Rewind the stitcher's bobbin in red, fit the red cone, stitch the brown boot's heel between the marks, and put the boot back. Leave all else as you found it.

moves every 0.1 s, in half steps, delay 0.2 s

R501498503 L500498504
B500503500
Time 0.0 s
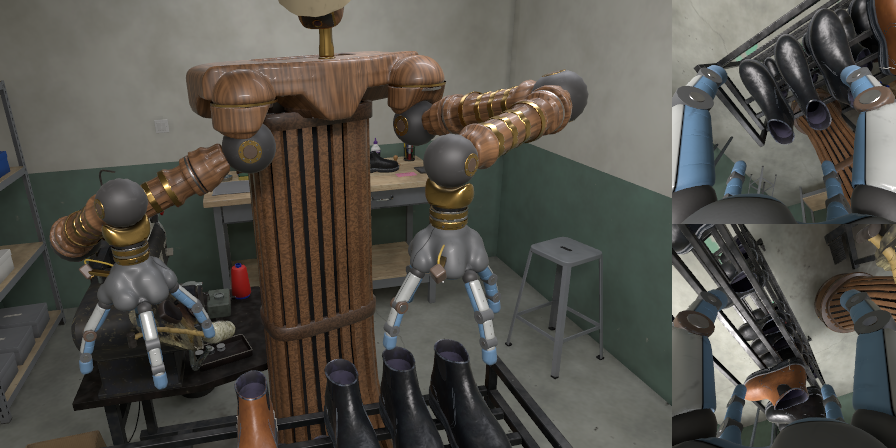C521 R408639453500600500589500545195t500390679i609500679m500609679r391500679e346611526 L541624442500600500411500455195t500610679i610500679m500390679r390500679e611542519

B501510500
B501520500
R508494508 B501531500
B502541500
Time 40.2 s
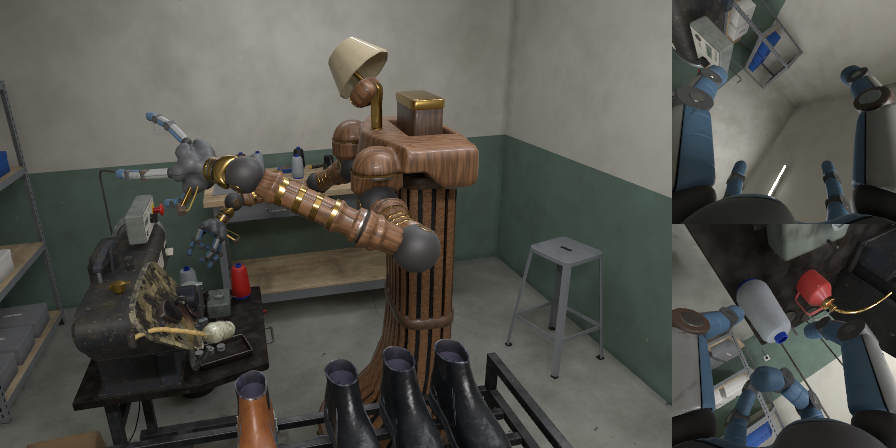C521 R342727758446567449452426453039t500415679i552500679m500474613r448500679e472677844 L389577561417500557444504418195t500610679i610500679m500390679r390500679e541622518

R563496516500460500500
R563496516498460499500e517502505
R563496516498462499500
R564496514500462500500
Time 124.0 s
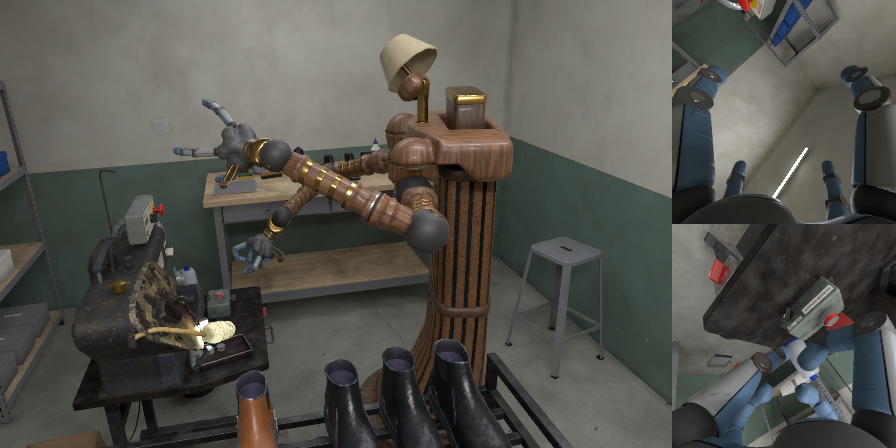C521 R394742747440579488422439485015t500500679i534500632m500534632r466500632e486668846 L409577614430500571429504430195t500610679i610500679m500390679r390500679e551622543

hold
hold
hold
hold
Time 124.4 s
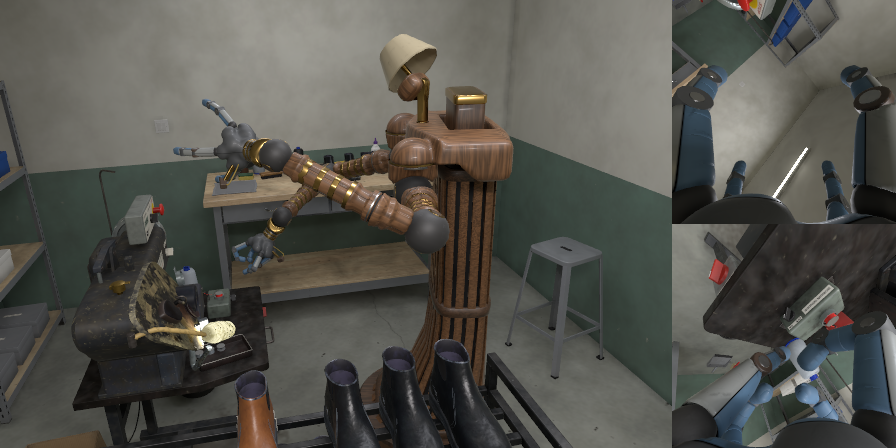C521 R394742747440579488422439485015t500500679i534500632m500534632r466500632e486668846 L409577614430500571429504430195t500610679i610500679m500390679r390500679e551622543

hold
hold
hold
hold
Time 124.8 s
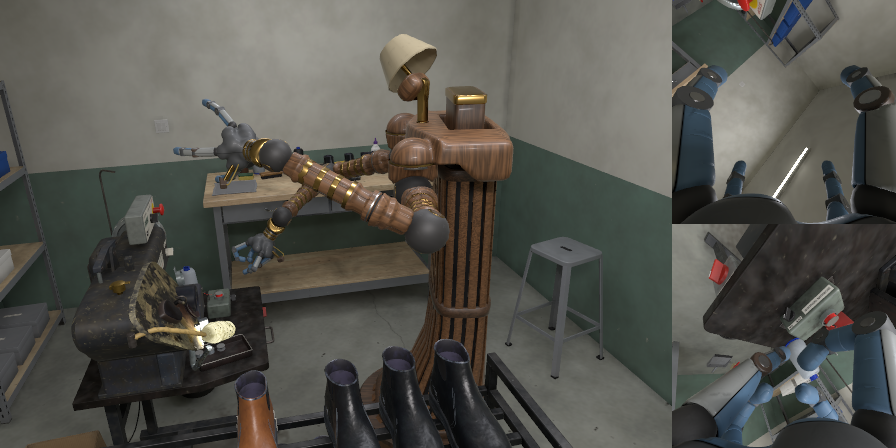C521 R394742747440579488422439485015t500500679i534500632m500534632r466500632e486668846 L409577614430500571429504430195t500610679i610500679m500390679r390500679e551622543

hold
hold
hold
hold
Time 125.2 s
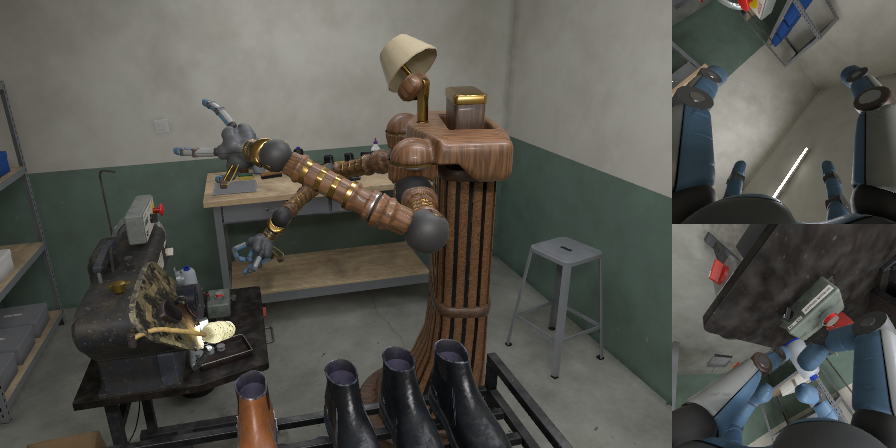C521 R394742747440579488422439485015t500500679i534500632m500534632r466500632e486668846 L409577614430500571429504430195t500610679i610500679m500390679r390500679e551622543

hold
hold
hold
hold
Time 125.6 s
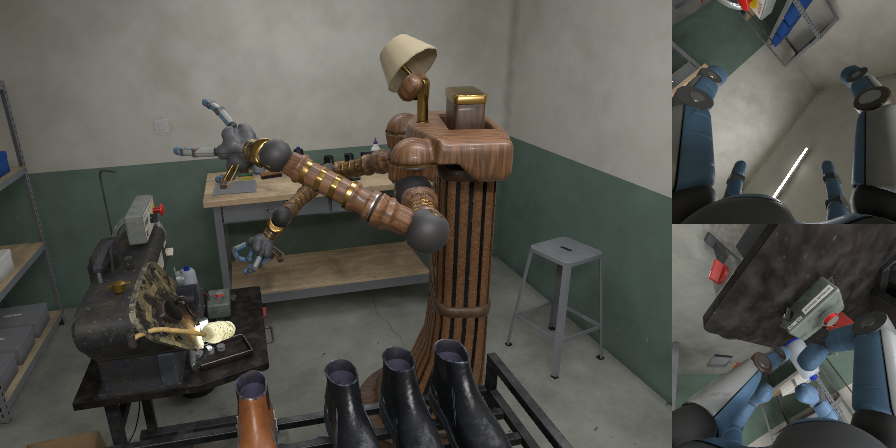C521 R394742747440579488422439485015t500500679i534500632m500534632r466500632e486668846 L409577614430500571429504430195t500610679i610500679m500390679r390500679e551622543

hold
hold
hold
hold
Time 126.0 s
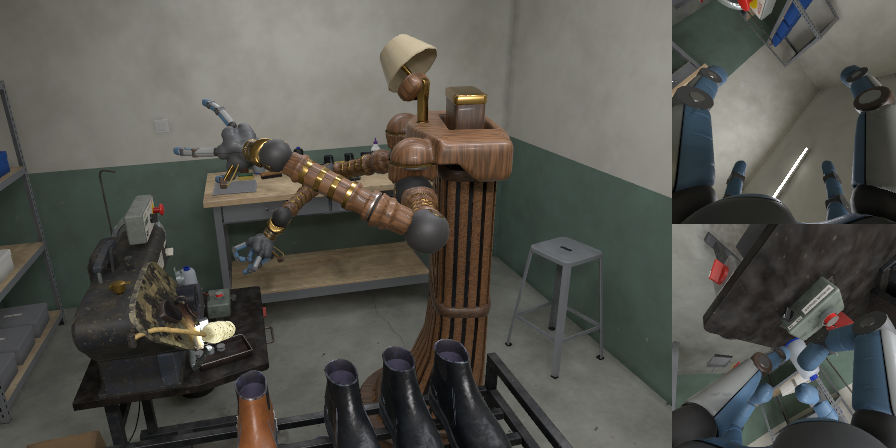C521 R394742747440579488422439485015t500500679i534500632m500534632r466500632e486668846 L409577614430500571429504430195t500610679i610500679m500390679r390500679e551622543

hold
hold
hold
hold
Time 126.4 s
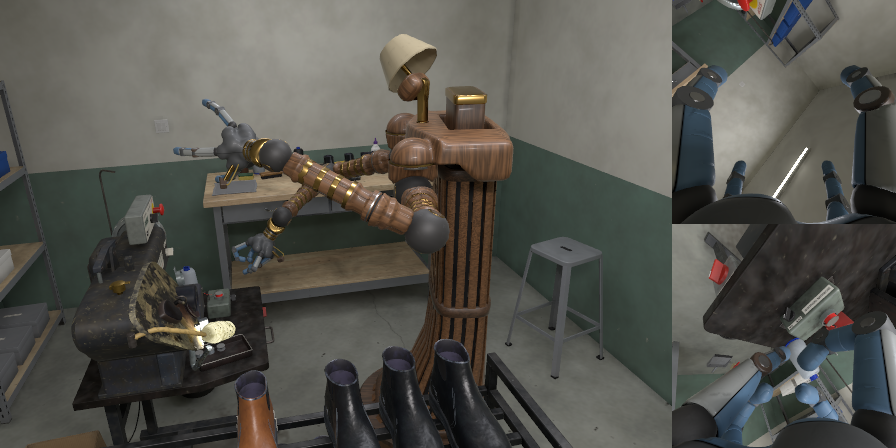C521 R394742747440579488422439485015t500500679i534500632m500534632r466500632e486668846 L409577614430500571429504430195t500610679i610500679m500390679r390500679e551622543

hold
hold
hold
hold
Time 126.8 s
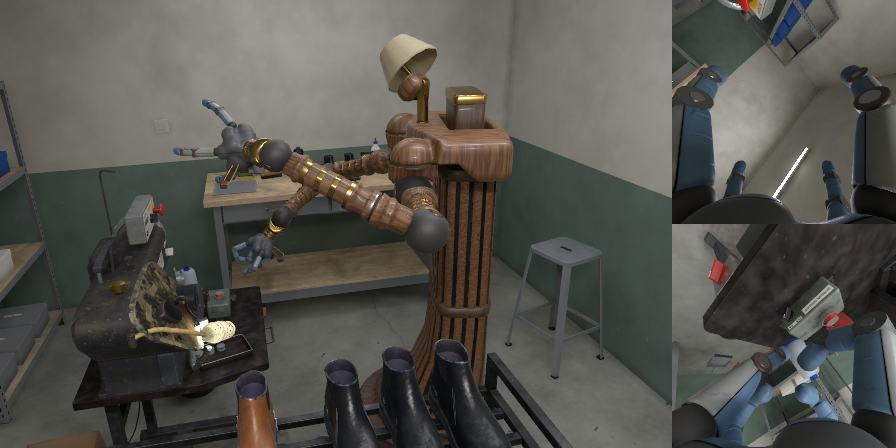C521 R394742747440579488422439485015t500500679i534500632m500534632r466500632e486668846 L409577614430500571429504430195t500610679i610500679m500390679r390500679e551622543

hold
hold
hold
hold
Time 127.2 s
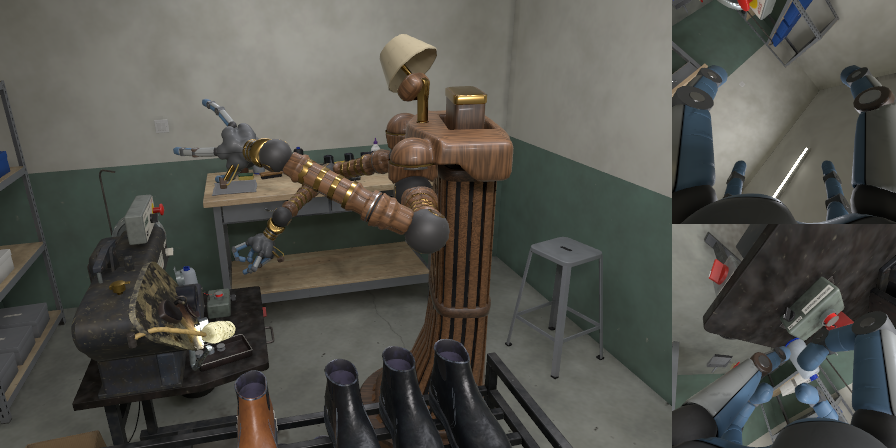C521 R394742747440579488422439485015t500500679i534500632m500534632r466500632e486668846 L409577614430500571429504430195t500610679i610500679m500390679r390500679e551622543

hold
hold
hold
R491530501487500499500e511522500
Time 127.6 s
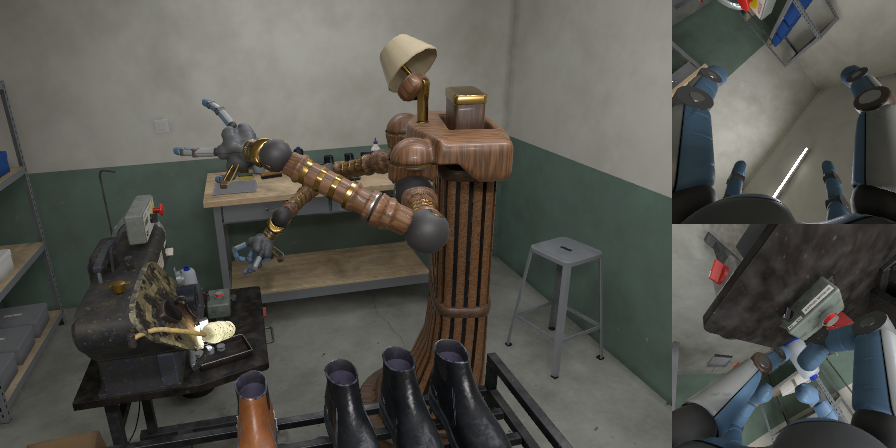C521 R394742747440579488422439485015t500500679i534500632m500534632r466500632e486668846 L409577614430500571429504430195t500610679i610500679m500390679r390500679e551622543

R478562500476500496500e523546501
R473578502470500494500e529558499
R473576502470500494500e528556495
R476576501469500496500e524550490
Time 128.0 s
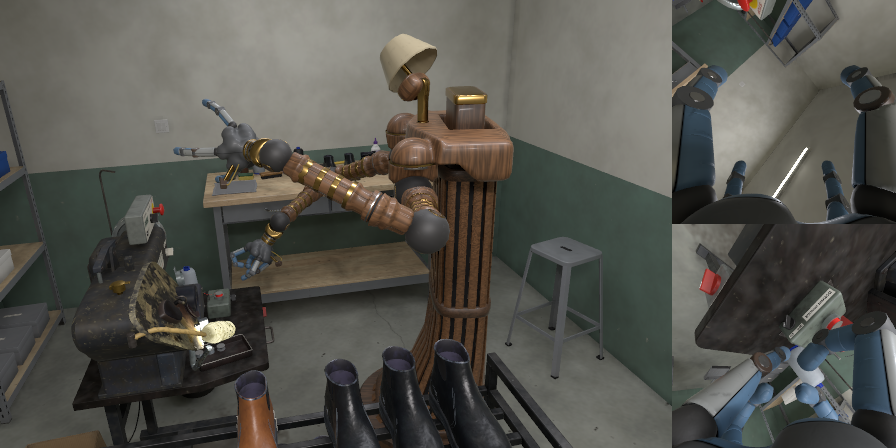C521 R391751746442578479421439492015t500500679i534500632m500534632r466500632e488673846 L410577614430500571429504430195t500610679i610500679m500390679r390500679e551622543

R475572498471500497500
R472552495482500497500
R469526491492500499500
R476508490
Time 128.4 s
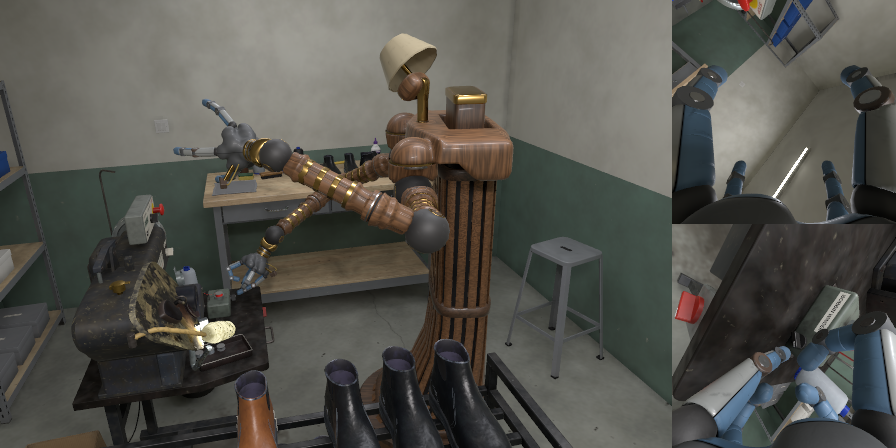C521 R384767745445575463419442504015t500500679i534500632m500534632r466500632e493683844 L410577614430500571429504430195t500610679i610500679m500390679r390500679e551622543

R488498493
R498490490506500502500
R502488490512500503500
R505486487520500504500
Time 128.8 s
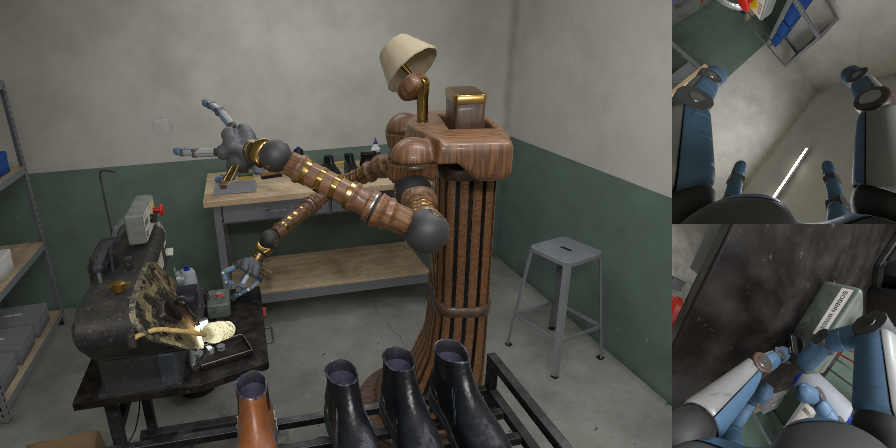C521 R380768743445574462419442505015t500500679i534500632m500534632r466500632e490684840 L409577614430500571429504430195t500610679i610500679m500390679r390500679e551622543

R507484483524500506500e472490473
R506484481529500508500e465486466
R507488479534500508500e459484457
R507490479536500508500t500502499e456484449
